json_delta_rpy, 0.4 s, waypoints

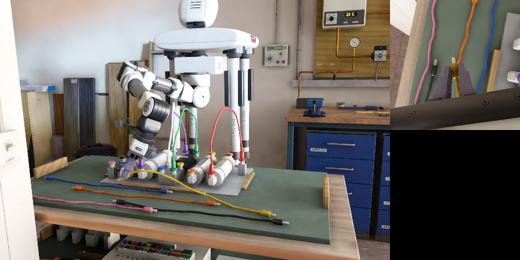R 841 -30 96, 11 -45 -88, -92 -38 8, 13. Base. Camera 1785 527 429, -93 -32 -18, -32 95 -2

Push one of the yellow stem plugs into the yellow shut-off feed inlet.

{"arm": {"position": {"x": -4.3, "y": -35.6, "z": 24.6}, "rotation": {"roll": 21.0, "pitch": 9.6, "yaw": 13.8}, "grip": 0.00}}
